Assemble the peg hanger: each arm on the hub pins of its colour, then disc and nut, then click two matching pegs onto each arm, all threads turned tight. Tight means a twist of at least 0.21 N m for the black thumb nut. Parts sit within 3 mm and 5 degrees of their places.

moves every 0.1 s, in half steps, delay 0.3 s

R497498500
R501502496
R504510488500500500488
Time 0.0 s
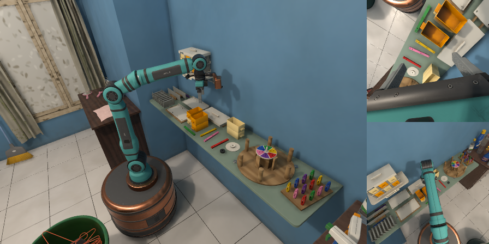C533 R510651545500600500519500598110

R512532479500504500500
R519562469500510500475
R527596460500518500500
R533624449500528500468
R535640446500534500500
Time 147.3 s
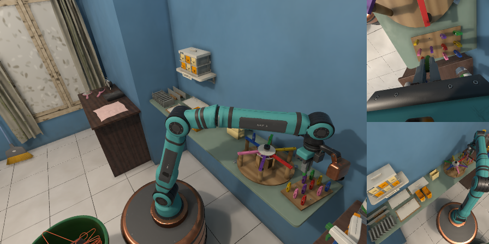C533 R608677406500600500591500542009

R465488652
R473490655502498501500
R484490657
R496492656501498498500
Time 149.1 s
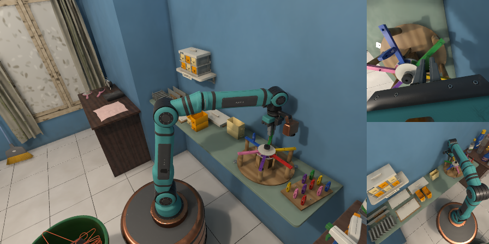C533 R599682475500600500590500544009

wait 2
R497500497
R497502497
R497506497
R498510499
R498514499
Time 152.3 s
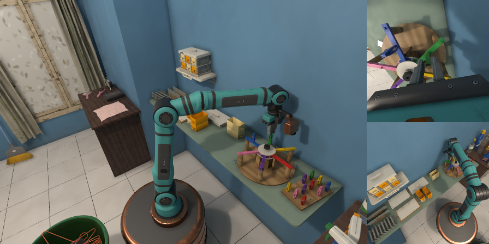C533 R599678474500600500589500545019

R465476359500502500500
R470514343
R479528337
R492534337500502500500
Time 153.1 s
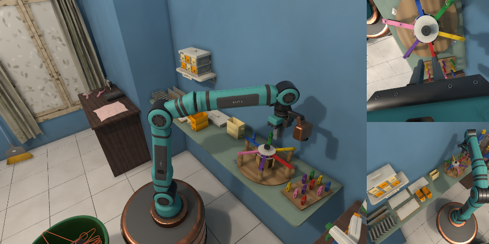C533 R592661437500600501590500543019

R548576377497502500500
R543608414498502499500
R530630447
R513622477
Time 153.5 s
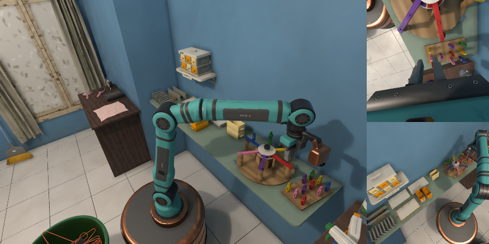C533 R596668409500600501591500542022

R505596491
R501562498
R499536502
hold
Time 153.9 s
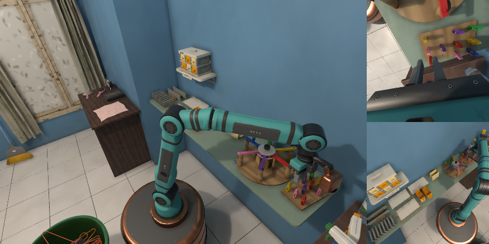C533 R602688397500600501591500541022

hold
R499498502
hold
hold
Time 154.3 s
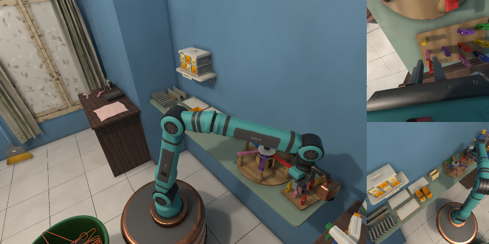C533 R602697397500600500591500541022

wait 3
R497496503
hold
hold
R499498502
hold
R499500502
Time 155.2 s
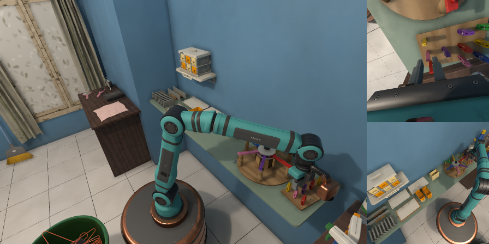C533 R602697397500600500591500541022

R499504502
R499512502
R499526502
R499538502
R499544502
R499540502
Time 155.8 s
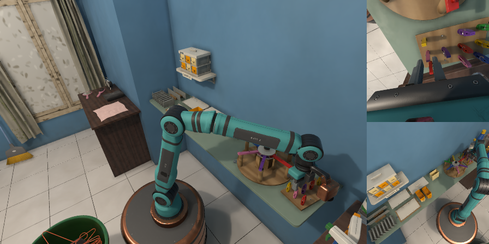C533 R602698397500600500591500541022

R499528502
R497518500
hold
hold
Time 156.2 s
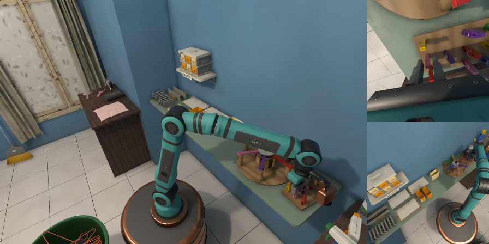C533 R602705397500600500591500541022

hold
R499496502500500500478
hold
hold
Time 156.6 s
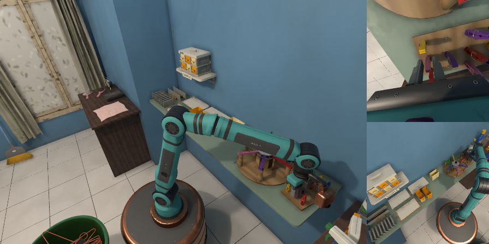C533 R602708397500600500591500541022

R499498502
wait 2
R499492502
R499484502
R499470502
R496452502
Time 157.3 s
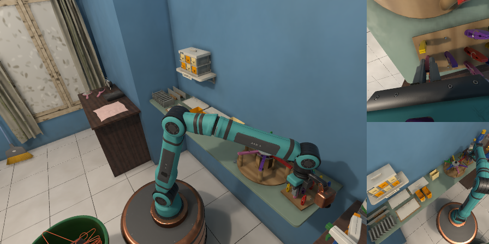C533 R602708397500600500591500541009

R495414503
R485380509
R461362520
R432374537500498500500
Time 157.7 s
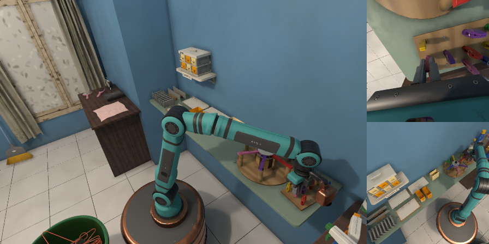C533 R602704397500600500591500541009

R400416564
R383458588
R383490611499498502500
R393498627499496502500
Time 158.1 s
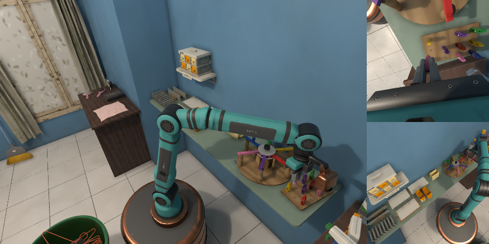C533 R597683400501600500591499542009

R407500638
R419498645
R438498650502498501500
R458502648
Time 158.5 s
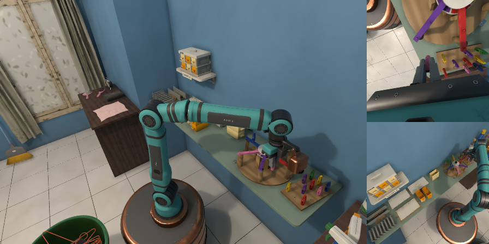C533 R577678417500600499590500543009

R478508621503498500500
R489514584
R496516546
R500516523
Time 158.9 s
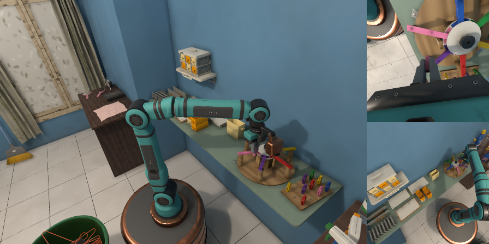C533 R565678443500600499590501544009

R499510507500500500500
hold
hold
hold
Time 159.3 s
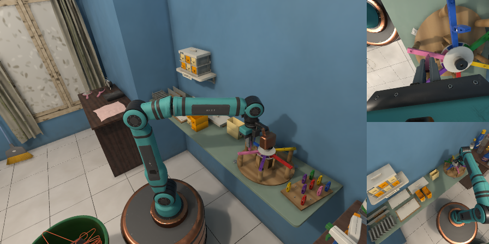C533 R564681454500600500590500545009

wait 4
R498500499
R498502499
R498508499
R497512500
R497514500
R497516500
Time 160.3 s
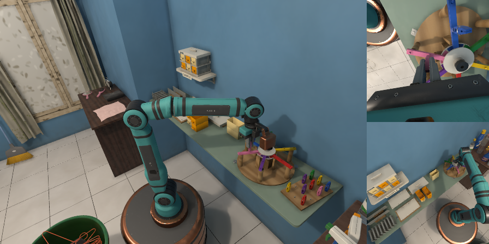C533 R564682454500600499590500545009

R498520499
R498526499
hold
hold
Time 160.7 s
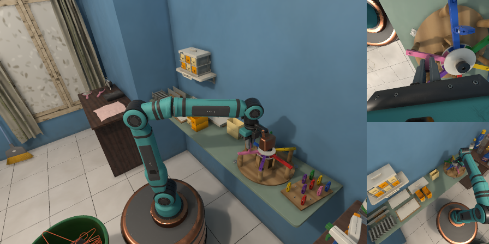C533 R564684454500600499590500545009

R499506502
R499498502
R499496502
hold
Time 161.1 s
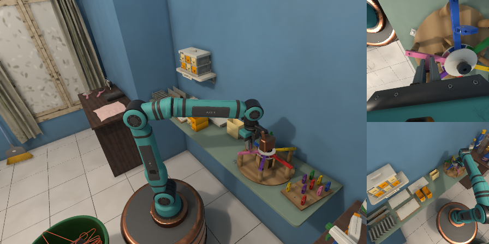C533 R564685454500600500590500545009

hold
R497496500501500498510
hold
hold
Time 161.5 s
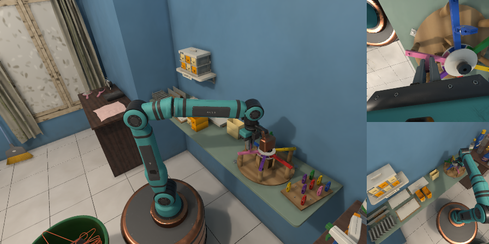C533 R564685454500600499590500544009

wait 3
R498492499
R500486500
R500474500
R498460499
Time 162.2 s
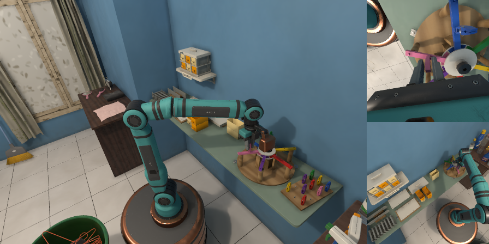C533 R564685454500600500590500545019

R499426494
R505400481
R522408443
R541442404
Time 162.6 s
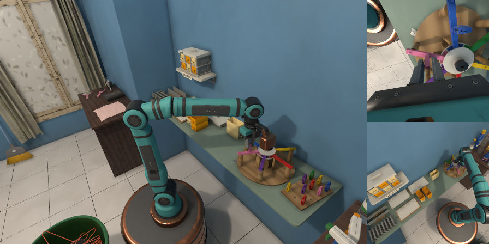C533 R564681454500600500590500545019

R566484379499502502500
R584508373
R599522380
R607526386500502500500
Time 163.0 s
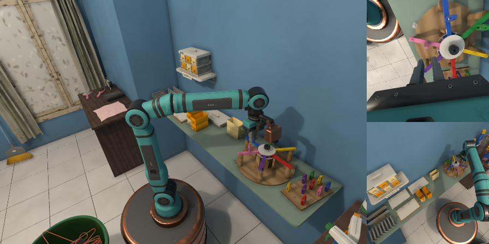C533 R568667446501600500590499544019

R614526394
R620526399
R626526406498502499500
R630526415498502499503
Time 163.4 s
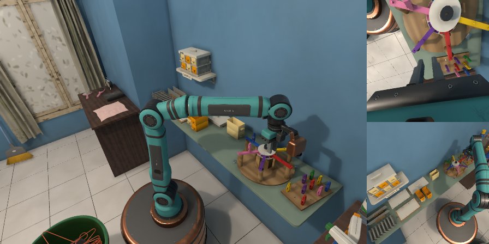C533 R584669425500600500590500543019

R634530428
R631540439500502500500
R610570455
R581598470
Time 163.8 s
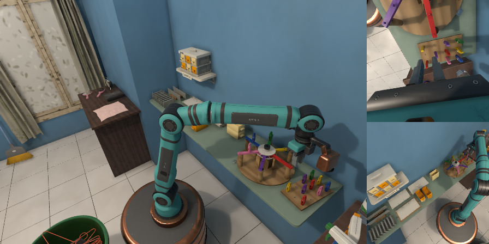C533 R606674408500600500591500542022

R545600485
R519580495
R506550499
R500530500
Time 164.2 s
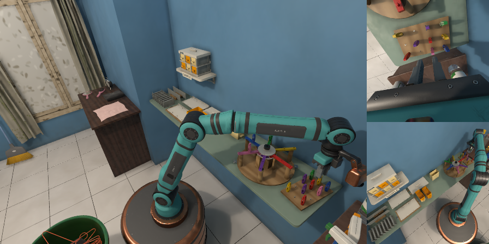C533 R626685399499600500591501542022

R499514502
R499504502
hold
hold
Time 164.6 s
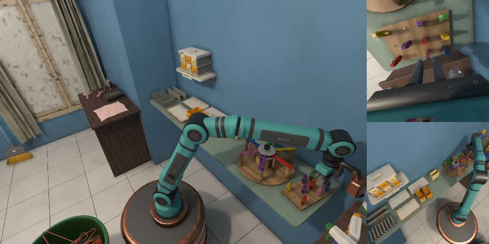C533 R629696398500600500591500542022

hold
R499504502
R499512502
R499528502
R499538502
R497542503
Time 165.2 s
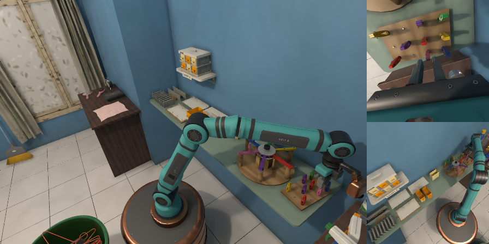C533 R629697398500600500591500542022

R497536503
R499526502
R497518500
hold
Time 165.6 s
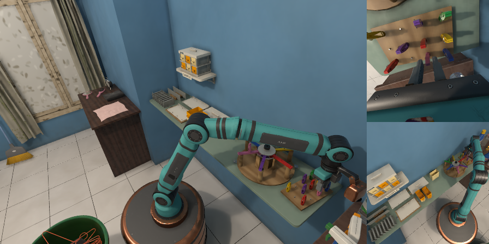C533 R629704398500600500591500542022

hold
hold
R499498502500502500478
hold
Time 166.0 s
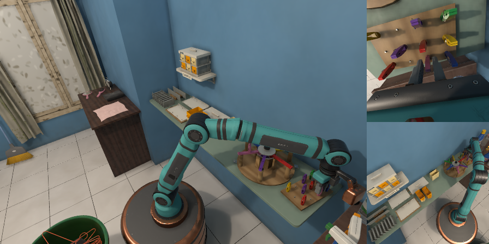C533 R629708398500600500591500542022

hold
hold
hold
hold
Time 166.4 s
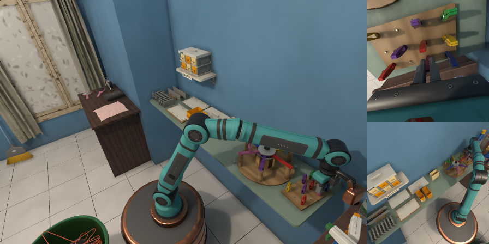C533 R629708398500600500591500541009

R499492502
R499486502
R499474502
R497458500
R492424504
R479394507
R448384517500498500500
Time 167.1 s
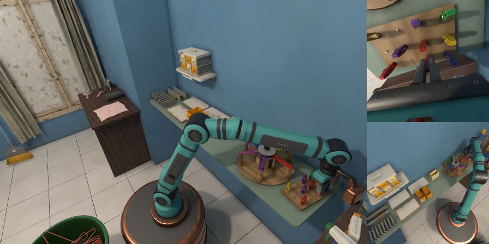C533 R629706398500600500591500541009

R413394528
R381426543
R363458552500498500500
R357484563
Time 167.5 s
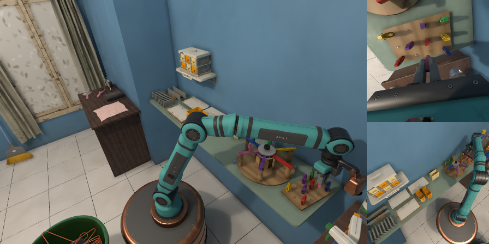C533 R626691399500600500591500541009

R360490572500498500500
R364490580500498500500
R367490586
R371490591500498500500
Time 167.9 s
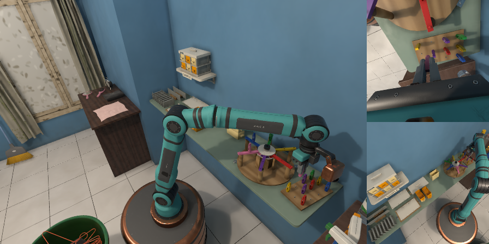C533 R604682407500600500591500542009

R372490595
R377488602502498501500
R385488608502498501500
R399492614
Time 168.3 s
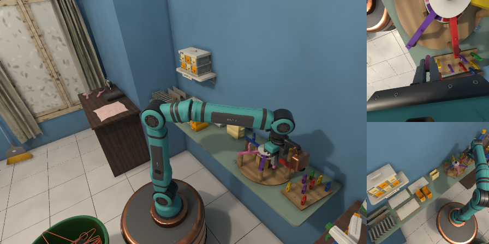C533 R581681422501600500590500543009

R415496612500498500500
R440502590
R461510564
R481514533
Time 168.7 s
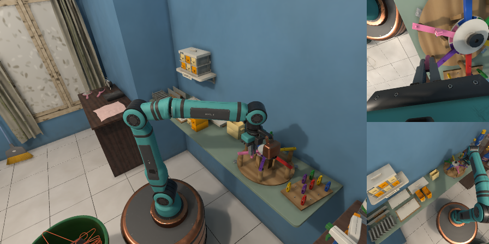C533 R560679440500600500590500544009

R492512517502500501500
R496506505
R499502502
hold
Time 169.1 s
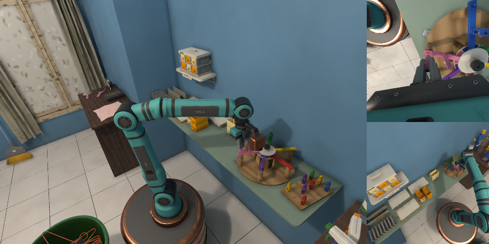C533 R552681453500600500590500544009

hold
R499500502
R499504502
R498508499
R498512499
R498514499
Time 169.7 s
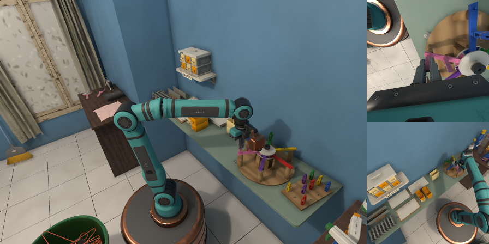C533 R552682454500600500590500544009

R497516500
R499522502
R500526500
hold
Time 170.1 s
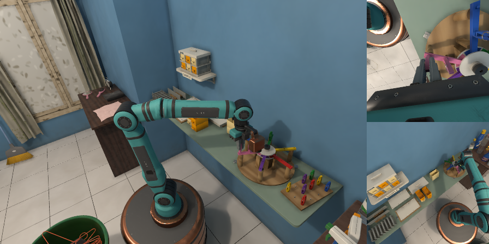C533 R552683454500600500590500544009

hold
R500508500
R500500500
R499498502
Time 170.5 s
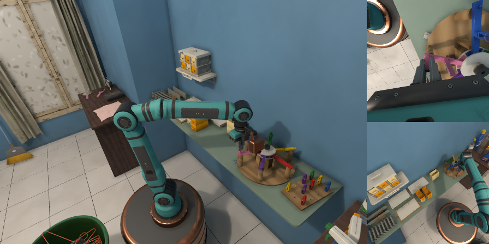C533 R552685454500600500590500544009

hold
R499498502
hold
hold
R500498500500500500510
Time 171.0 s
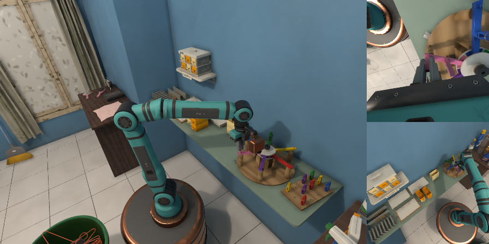C533 R552685454499600500590501544009

hold
hold
hold
hold
hold
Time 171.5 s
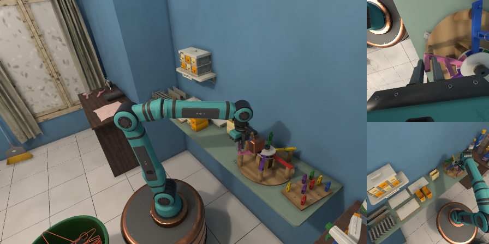C533 R552685454499600500590501544019

R497492500
R497486500
R497476500
R498462499
R498430496
R501404486
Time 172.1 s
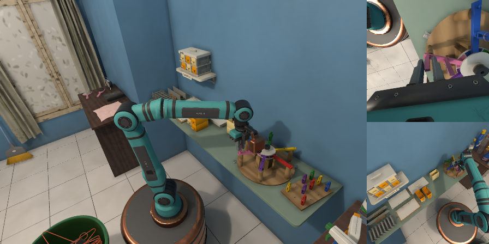C533 R552684454500600500590500544019

R509408448
R523438408
R544482379500502500500
R564510372
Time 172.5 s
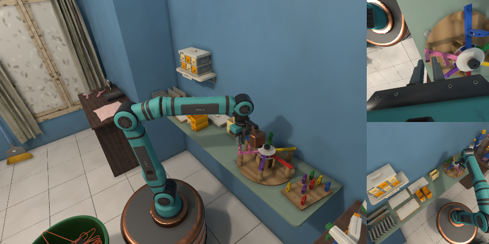C533 R552674453500600500590500544019

R583526377
R597532383498502499503
R606532393
R616532403498504499500
